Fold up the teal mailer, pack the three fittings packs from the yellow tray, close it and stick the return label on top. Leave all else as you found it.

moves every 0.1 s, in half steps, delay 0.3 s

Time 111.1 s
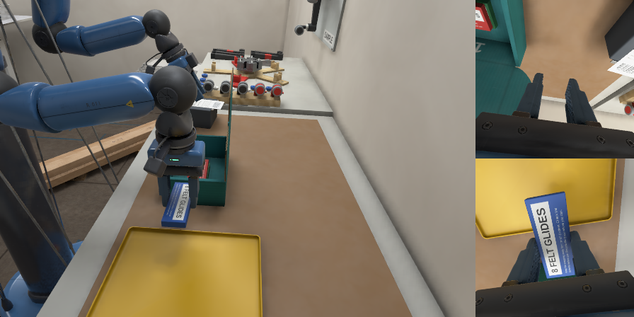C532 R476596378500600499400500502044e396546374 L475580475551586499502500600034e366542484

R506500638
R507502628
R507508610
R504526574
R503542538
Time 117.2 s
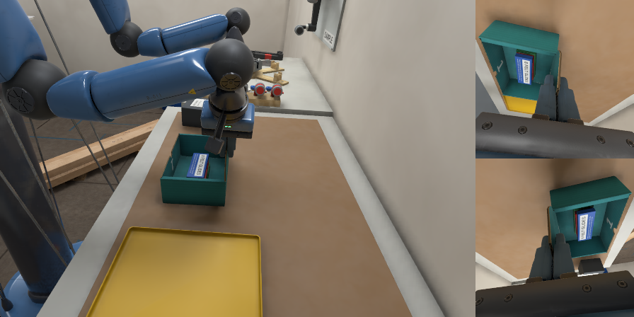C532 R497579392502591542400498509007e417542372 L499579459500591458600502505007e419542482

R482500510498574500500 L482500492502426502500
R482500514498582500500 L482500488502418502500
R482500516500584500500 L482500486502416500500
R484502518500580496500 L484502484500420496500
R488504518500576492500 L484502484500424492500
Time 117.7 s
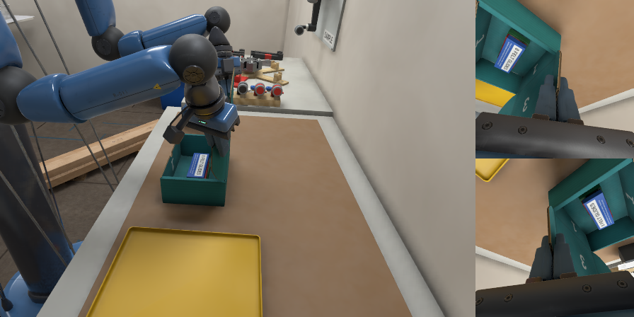C532 R493579394527591531426499567007e400546374 L494579457525591467577502564007e402546480

R488504518502572488500 L486504484496428488500
R488506518504566484500 L486506486494434484500
R486510516507554478500 L486508488493446478500
R484512512507542472500 L484510490493458474500
R478518507505528466500 L480516493493470466500
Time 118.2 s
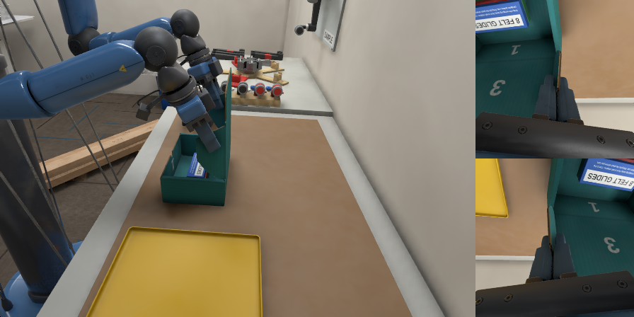C532 R489579398549587505488502599007e386546372 L490580453549587493517499599007e388546483

R476522503505518458500 L476520497493482458500
R472528499503508452500 L472526499495492452500
R472532497501502450500 L472528501497496450500
R476534499499500452500 L476530501497498452500
R480536499499500456500 L482532502499500458500
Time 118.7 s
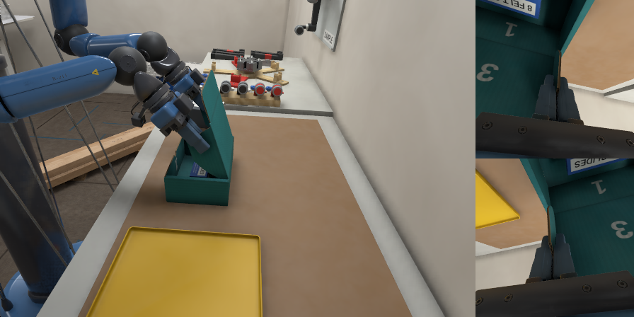C532 R484584400577563493512496599007e371543361 L484584451577564503493504600007e373543494

R484532500501500462500 L488528502499500464500
R488528500501500470500 L492524500499500470500
R492524500501500476500 L494518500499500474500
R494522498501500478527 L494516500499500478527
R496516498500500486500 L496510500498500486500
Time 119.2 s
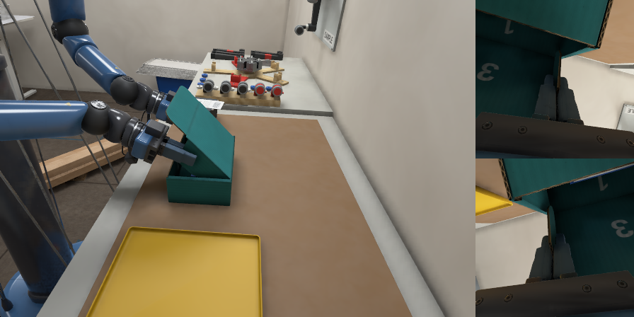C532 R479591400595531494509493599007e369542354 L480592451595532503495507600007e372542501

hold
hold
L500500500
L500500500500500500500
hold
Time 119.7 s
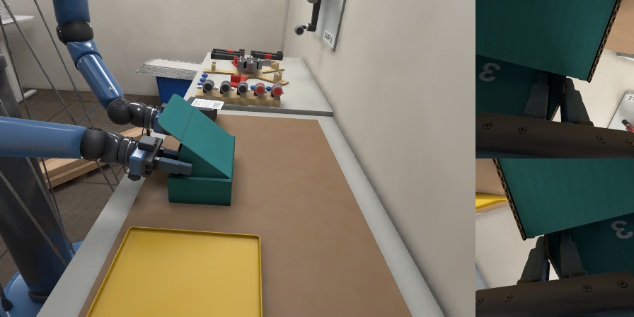C532 R478595400598517494507491599033e372543355 L479594451598518502496509600033e375542500

R494498498 L494500502
R484498494 L484498506
R476498491 L476498509
R470496491 L472496511
R476498485498500506500 L478498515502502506500
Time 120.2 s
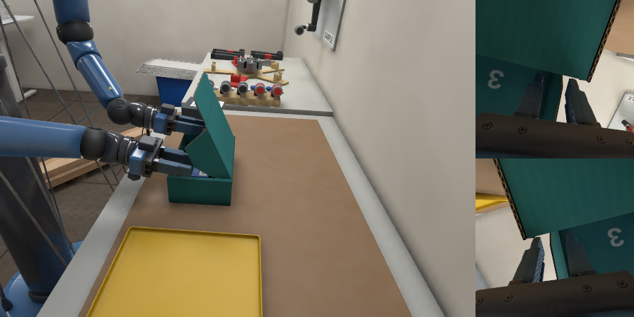C532 R476594399598518494508491599034e371542354 L477594451598518502496509600034e374542502

R489502478498498516500 L487502524504502518500
R495504468495496526500 L495504532505502526500
R493504460495496534500 L495504540507504532500
R491502458495494536500 L493504542507506536500
R491500466495494532500 L493502536503508532500
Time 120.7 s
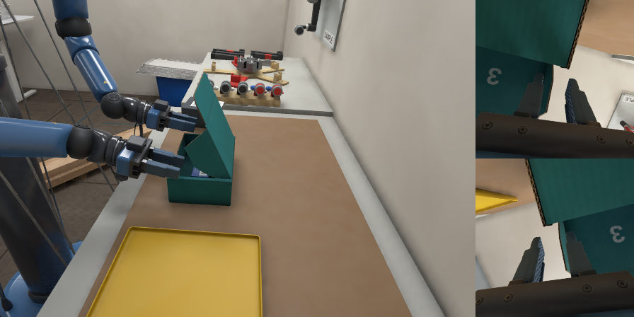C532 R471595394596529495507494600034e364539349 L472595457596529502497506600034e368539507

R495498470497496528500 L497500528501508528500
R497496472497496528512 L501500526503506526500
R501488478497496526500 L512502516499506524500
R504482484499498528500 L520504507493506524500
R504478488501498528500 L524502501489508524500
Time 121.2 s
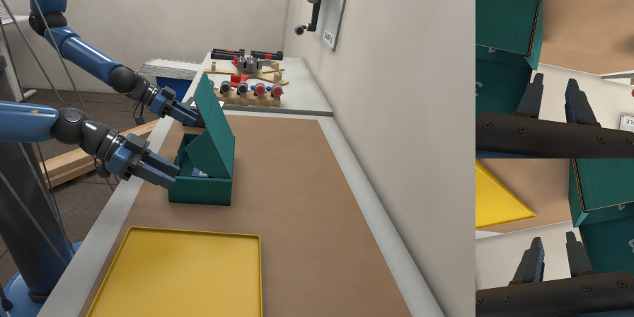C532 R469594384583556497504499600034e351536357 L471595467583556498501502600034e353536498

R504476490501498528500 L526500499487508524466
R504470492511502528500 L538502497483510532500
R508462498525510527500 L556502493477514547500
R508456506537516525500 L570500490467518555500
R512452516553524521500 L578498488459522557500
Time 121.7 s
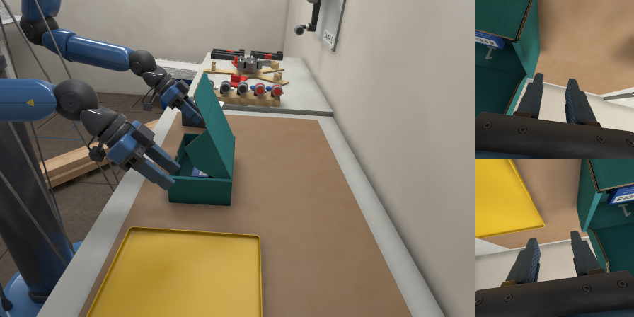C532 R470589381568573499503498600046e353538367 L477596468569571488506511599034e361541484

R511452522564532520500 L578496486453522555500
R509456524560532520500 L568494484455518547500
R505460522554528519500 L556494481457516539500
R503458522555528521500 L549496475459514533500
R505452524561532530500 L539506463467512525500
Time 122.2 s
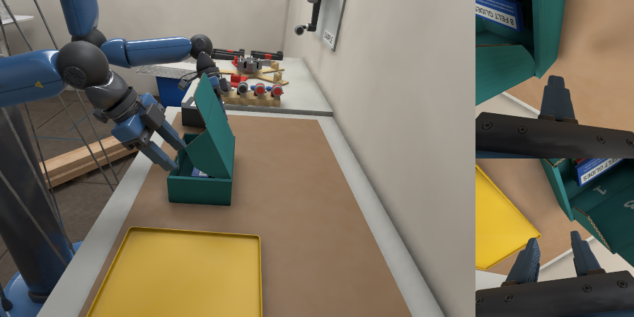C532 R473576384554581523527457586046e363542375 L497595465525583450508550586000e407545483

R509446526567532538500 L525520447477508519500
R509444526567532546500 L510532432490504510500
R509444524563530550500 L500540426
R505446522557526551500 L494540426
R503454520547520545500 L494532438
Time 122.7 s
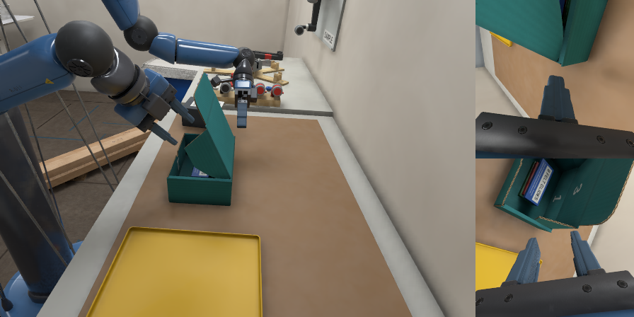C532 R475563391543572554563433539046e377545376 L508597454499567425501575567000e433536486

R504468514531514533500 L495524458
R502482508518506518500 L499514476500500500500
R500492504508502506500 L500506490
hold
hold
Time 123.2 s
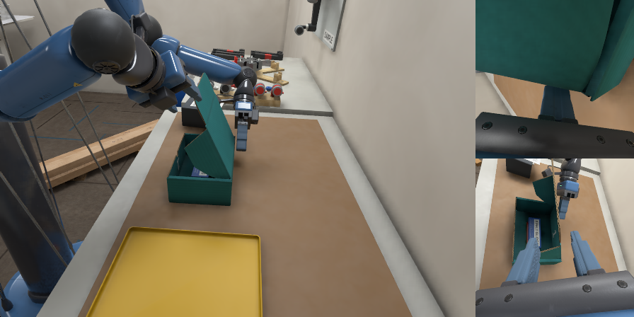C532 R476551396529559575590456499046e388546374 L507606438498567426501574567000e435536481

hold
hold
R506508510 L498500500
R511516522500502502500 L496500500
R517524536 L492500502500502500500
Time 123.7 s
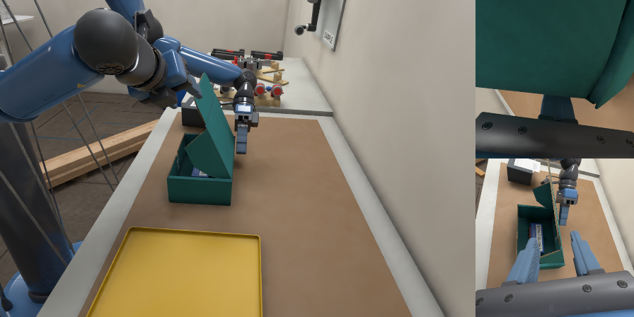C532 R476551396529558576590457498046e388546374 L507607437498567426501574567000e435536481

R521530547500502502500 L490498502
R519528540 L494498502
R513518526500500502500 L498500500
R508508510 L498500500
R502500502
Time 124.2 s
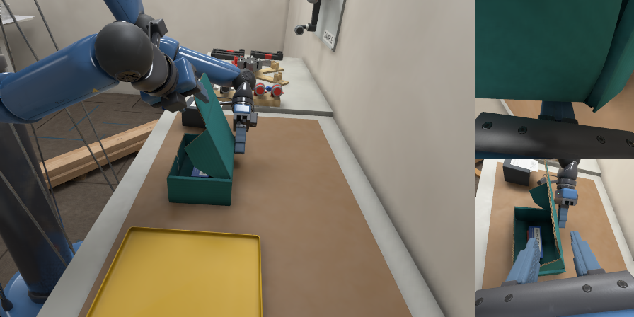C532 R480557405529559576591459497046e388546374 L506607438498567426502574567000e433537481

R500498500
R498498500500500500460
R498498500500500500460
R500498500500500500460
hold
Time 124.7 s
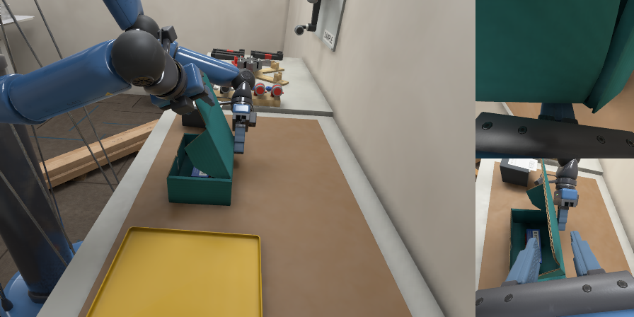C532 R482558407528559576592460497046e389546373 L505607438498567426502574567000e433537481

R500500500500500500465
hold
hold
hold
hold
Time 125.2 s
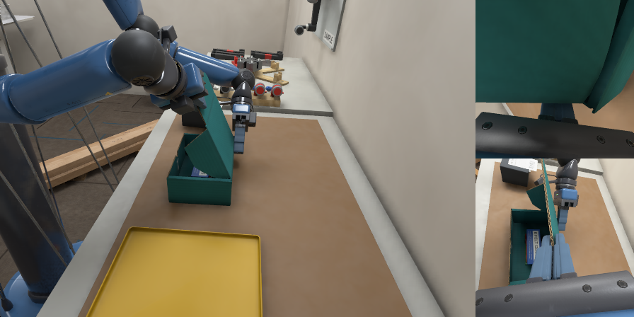C532 R481558407528559576592460497002e389546373 L505607438498567426502574567000e433537481

hold
R496504500500502488500
R492506500501502476500
R486510502499502466500
R482514502499502456500
R480518501499500442500
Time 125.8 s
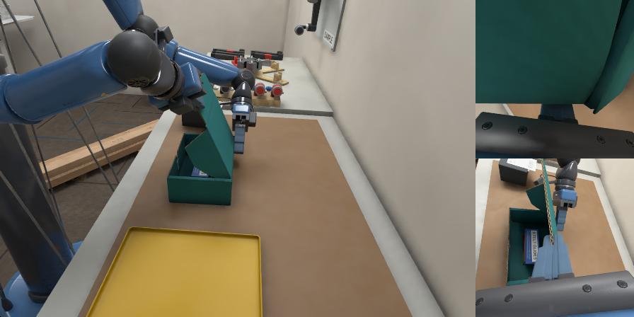C532 R480559407535555576586449498002e385546374 L505607438498567426502574567000e433537481

R478522501498500432500
R478526503498500430500
R480528501498500432500
R484528502498500434500
R488530502498500434500
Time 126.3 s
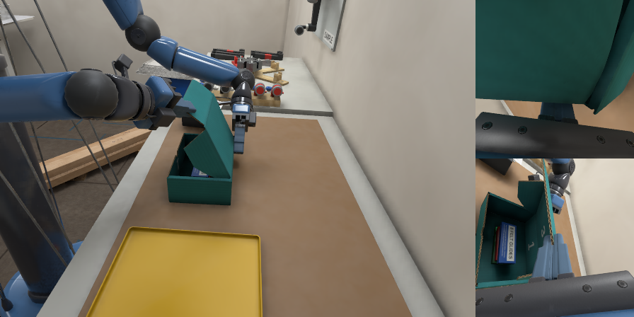C532 R475564408560528575543410499002e363542378 L505607437498567426502574567000e433537481

R490532500498500434500
R494532500498500434500
R496530500498502434500
R498528500498502438500
R500522500497502448500
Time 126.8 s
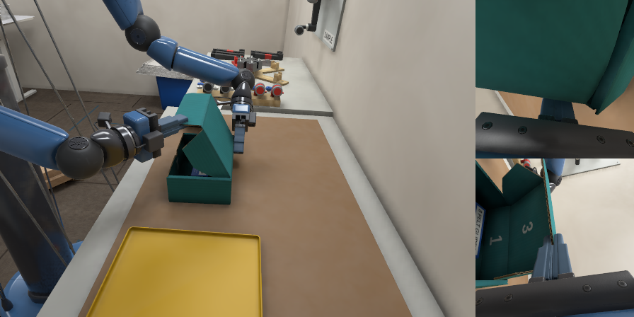C532 R472570408566492575487401500002e363542379 L505607438498567426502574567000e433537481

R500518500497500464500
R500506500499500480500
R500500500498500498500
R498492502499500520500
R498484502501500538500
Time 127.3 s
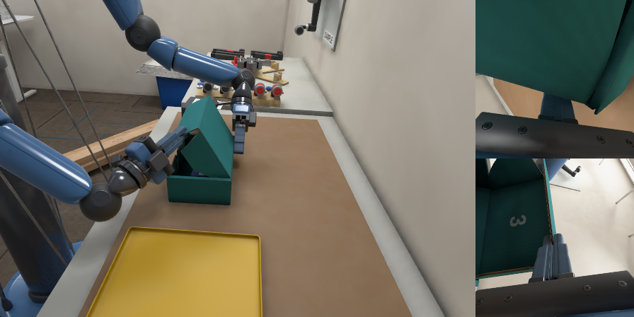C532 R473575408558467575449414501002e377545376 L506607438498567426502574567000e433537481

R500478500501500552500
R502472500502500560500
R506470498502502562500
R508472498502502562500
R510476498503500556500
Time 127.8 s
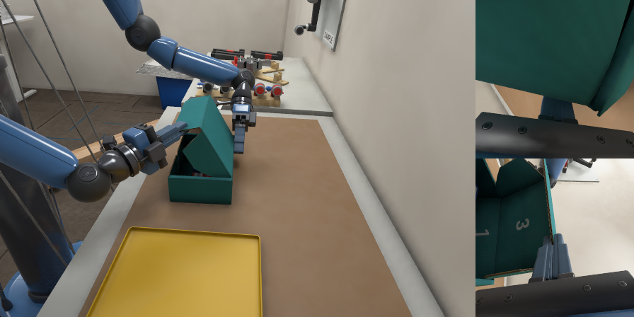C532 R473570408566495575492400501002e363542379 L505607438498567426502574567000e433537481

R508482500503500544500
R506488500501500528526
R502496500502500512500
hold
hold
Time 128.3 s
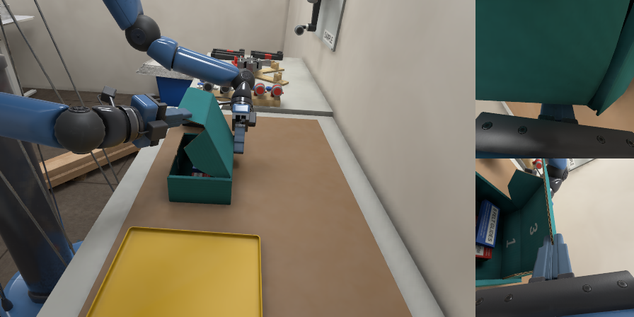C532 R475565408563521575532405499002e360541379 L505607438498567426502574567000e433537481

hold
hold
R494496496498508500500
R482494488492520500500
R469490479488534500500 L500498500
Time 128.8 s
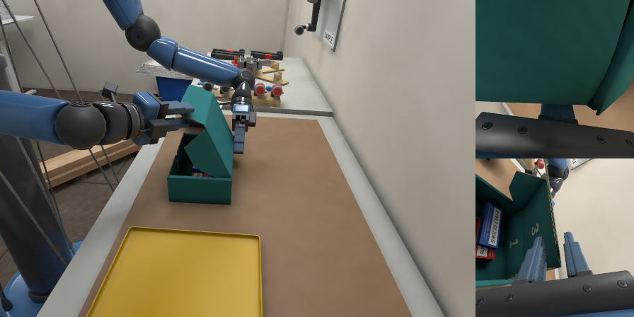C532 R475565408563521575533405499028e360541379 L505607438498567426502574567000e433537481

R459486473484544502500 L502494500
R467484475478536499500 L506480500
R486486488470514495500 L512462498
R506488502456492497472 L508452498
R518488512438476498500 L494446498
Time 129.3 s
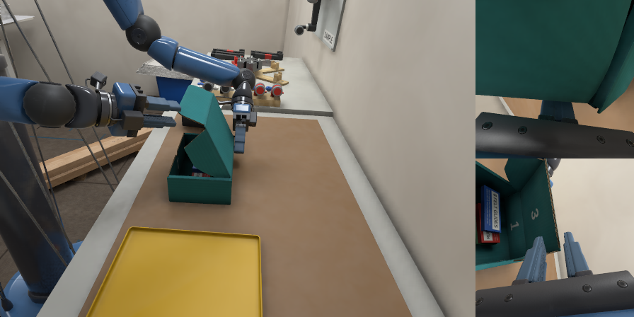C532 R467562402581530550533406502028e341532374 L506605438498567426502575567000e433537481

R522486515428468500500 L478440495
R520484513424462500500 L468430495
R516482510424456502500 L470436497
R516482512428452504500 L480460497
R517482524438454506500 L490482498
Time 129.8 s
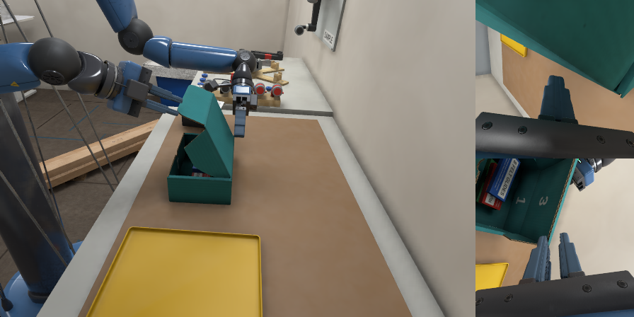C532 R471558405572554543523423560003e350537367 L503589437498567426502574567000e425540481

R519484544452460509500
R518486566466472511500
R514488588480486511500
R508492596492496510500
R502500586496500508500
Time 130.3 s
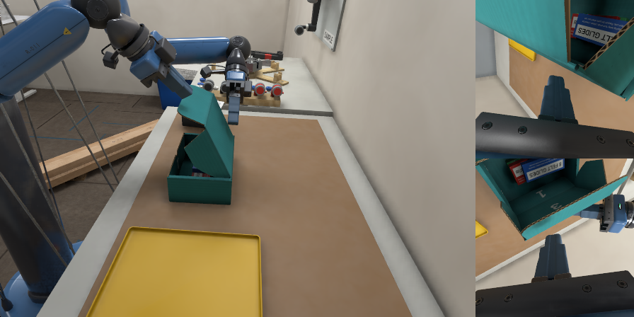C532 R476554415553578532495465594000e379546369 L501583436498567426502574567000e422541481

R498512570
R493522556
R491522538
R496510516
hold
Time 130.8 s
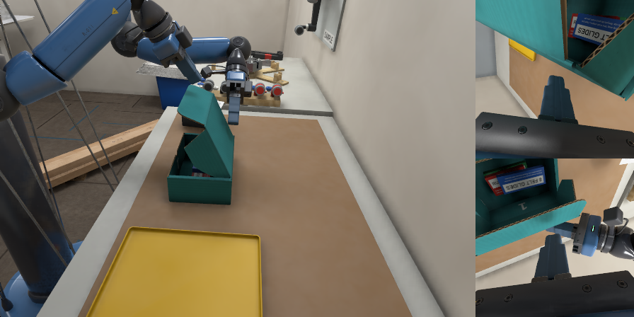C532 R476555437548583528496470595000e394546376 L500583437498567426502574567000e422541481

R500500500
R500500500
R498502500 L498500502
R496506502500498500500 L494502504
R492514504 L488504506500498500500
R484524504500498500500 L484506506
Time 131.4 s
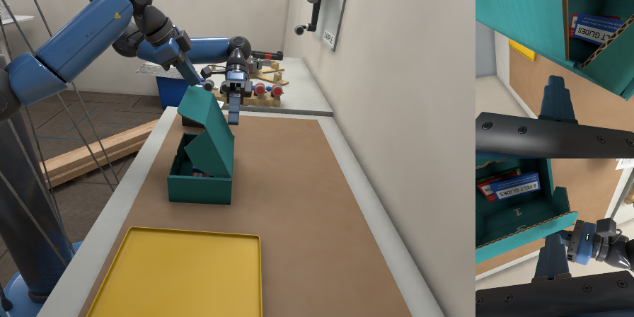C532 R476557439548583529495470595000e393546376 L500583436498567426502574567000e422541481

R470540503 L482508504500498500500
R450562503 L476510501
R446574501 L472514499
R460572499 L476514499
R476564499 L482514500
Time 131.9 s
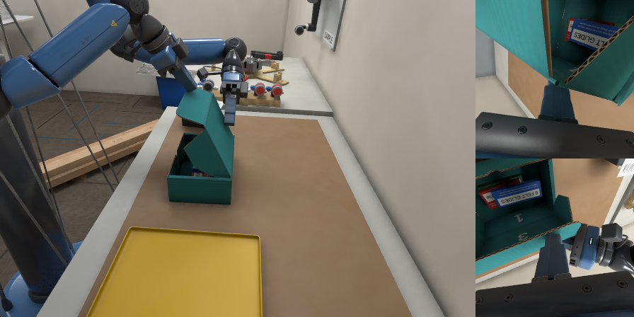C532 R469566440548583529494470595000e387546371 L496585438499567426501574567000e417543481

R490556500 L490512502
R502544500 L494508502
R508536500 L496506500
R510530500 L496506500
R512526500 L496504500
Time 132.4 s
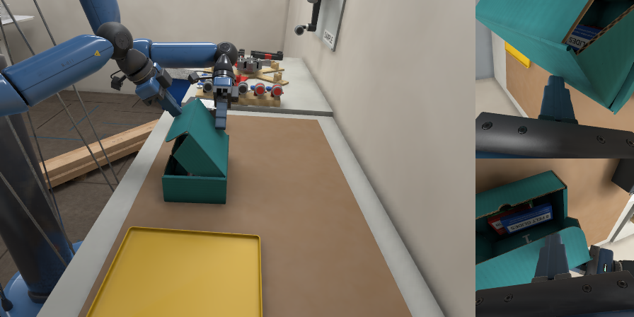C532 R463582440548583529494470595000e381545364 L492588438499567426501574567000e412544481

R514522500 L496504500502500500500
R516518500
R516514500 L498502500
R514512500500500500500 L498504500502500502500
R510508500
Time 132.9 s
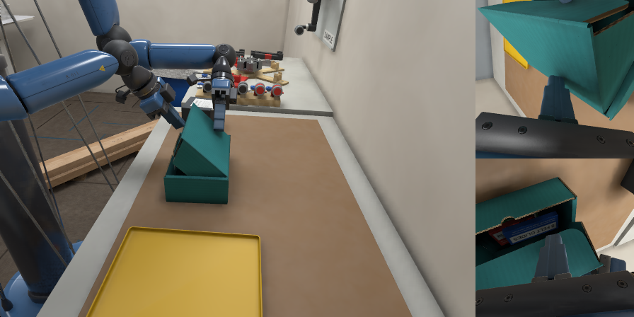C532 R465589440548583529494470595000e382546365 L491589438499567426501574567000e412544481

L498504500
R506500500
hold
hold
hold
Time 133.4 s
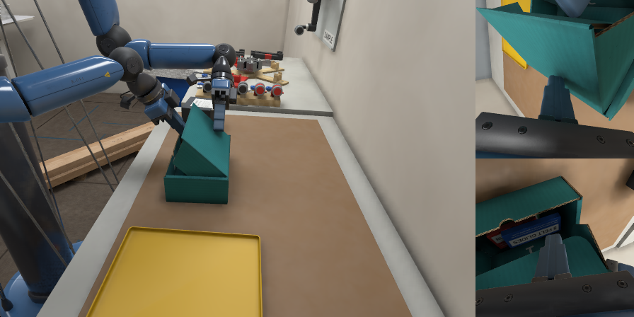C532 R466592440547583529494470595000e382546366 L491589438499568426501574568000e412544481

R498498500500498500500 L490502502500500500500
R492500500500496500500 L482502504500498500500
R490502502 L482504502
R490504502 L484508500502498500500
R490508502 L488512500506500500500
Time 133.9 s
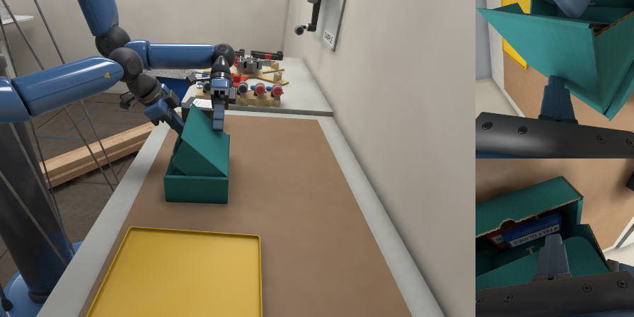C532 R466592439547583530493470595000e382546365 L489589438500568426500574568000e409545481

R492512500 L490514500506500502500
R494514500 L490514500506500502500
R494514500 L492516500506500500500
R492510502 L492516500508500500500
R492508502 L494516500508500500500
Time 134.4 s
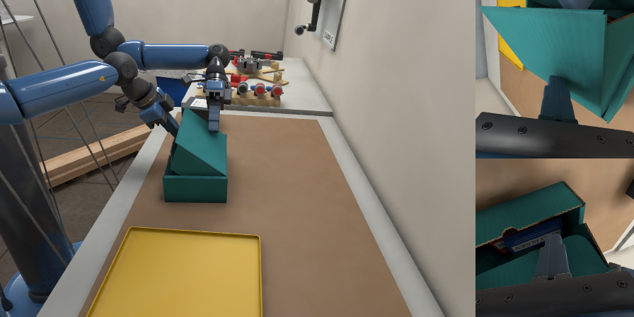C532 R462595439547583530493470595000e380545363 L487591438500570429499571570000e407545481

R492504500 L494516500506502500500
R492500500 L496516500506500502500
R486492502
R478482497 L498510500504500500500
R482478482 L498512500
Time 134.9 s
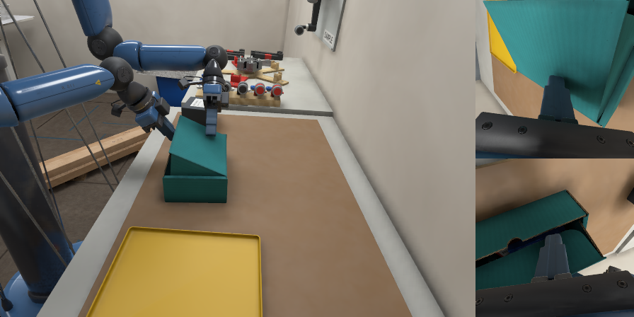C532 R459597439547583530492470595000e379545362 L485594438500574433499567574000e406545481

R493478464 L498516500506500500500
R500472436 L498520500508500500500
R500466414 L498522500508500498500
R500466414 L500522500510500498500
R502470426 L502522500510500498500
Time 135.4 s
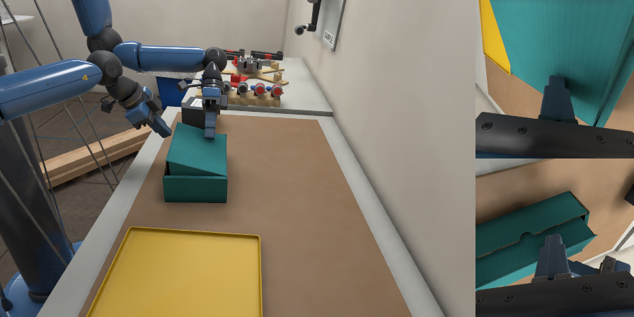C532 R456591431547583530492470595000e373543356 L484597438499576436499564576000e405545480

R501482452 L502520500
R503492478 L502514500504500500500
L502506502
L502498508
L501474524
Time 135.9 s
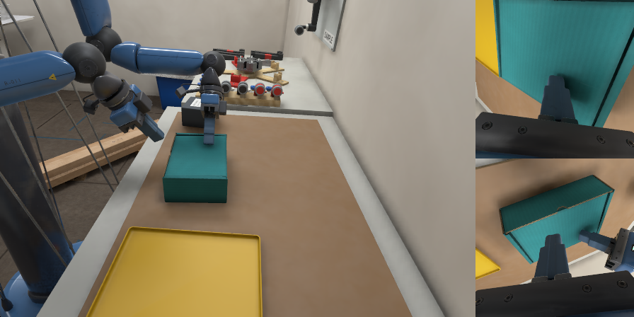C532 R455585415547583531492469595000e360539355 L484601438500580440500560580000e405545480

L501448534
L499446532
L499460522
L500478512
R500500498
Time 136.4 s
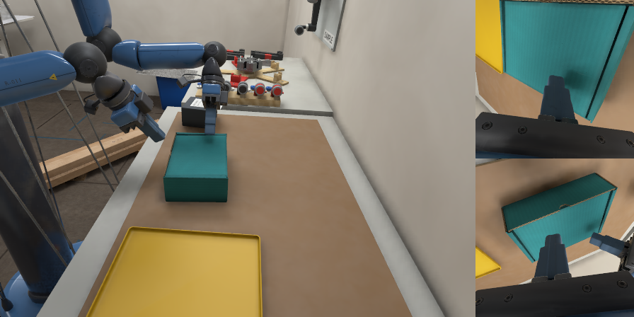C532 R456585415547583530492470595000e360539355 L484593444500581441499559581000e404546481

hold
hold
R514500496500498506500 L500500506506508494536
R530502493498498514500 L502500516514520488500
R558506487497498528500 L503502528525538481500
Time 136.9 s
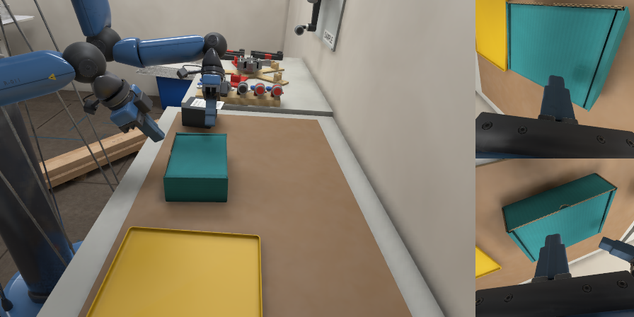C532 R456585414546583530492470595000e360539355 L484590446500581441500559581000e404545481

R583506480497496538500 L503504538533554475500
R597504474495496544500 L505504546539564475500
R595502474493496546500 L507502550541572477500
R577500480493498538500 L507502550540574483500
R552498485495498526500 L503500550540576489500
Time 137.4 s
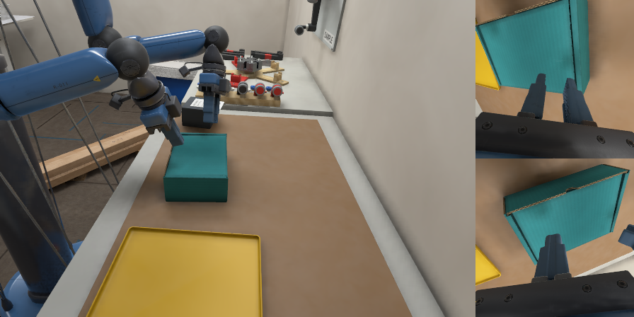C532 R473586410521593529498471596000e385546372 L484590454497593464542534584036e407545480

R526498491498500512500 L501498550540578497500
R506498496498500504500 L501496550540578503500
L501496550540576507500
L503496552540576513500
L505496552537576521500
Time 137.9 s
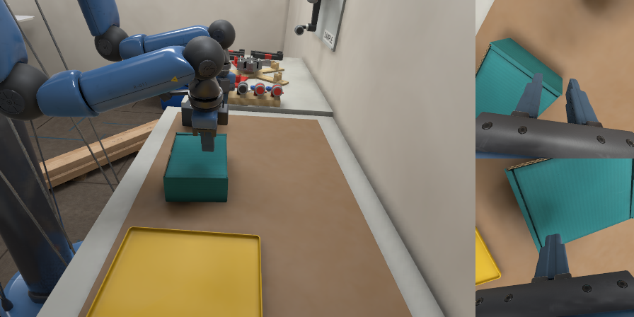C532 R486586407500597526502474597000e408544377 L486590468493600505592505539036e412544478

L505494550537574527500
L505492550537570533500
L505492548537568537500
L505492548537566543500
L505490548537562549500
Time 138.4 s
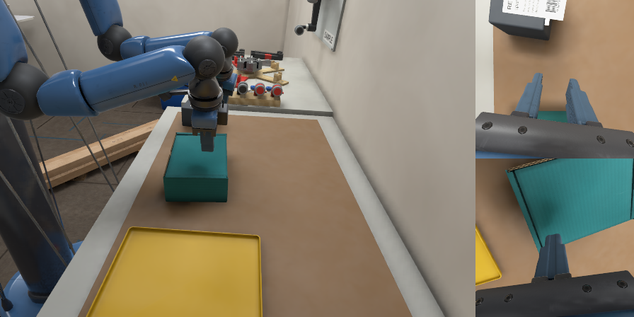C532 R486586407500597526502474597000e408544377 L487589482490588546594524474036e415543475

L505488548537558555500
L503488546535552557500
L503490544532546559500
L505490540531540557500
L503492528525528543500
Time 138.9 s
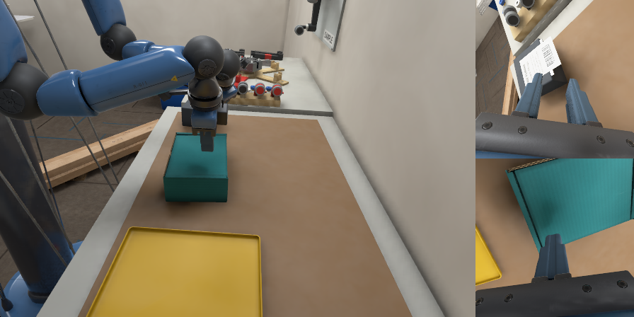C532 R486586407501597526502474597000e408544377 L488586497490559580539577449036e418542473

L502494518515516528500
hold
L500498502502502504500
hold
hold
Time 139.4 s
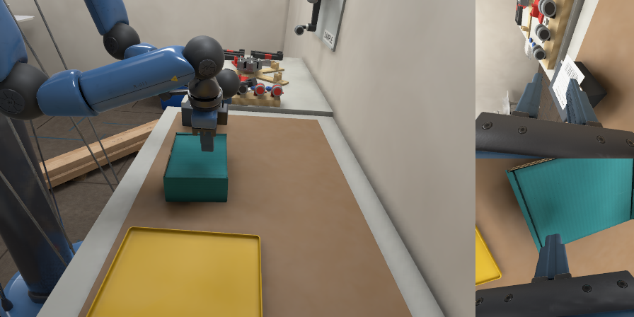C532 R486586407501597526502474597000e408544377 L489585502490542590505591458036e420541472

L500510500
L498524502
L498542504
L500556504
L500562504
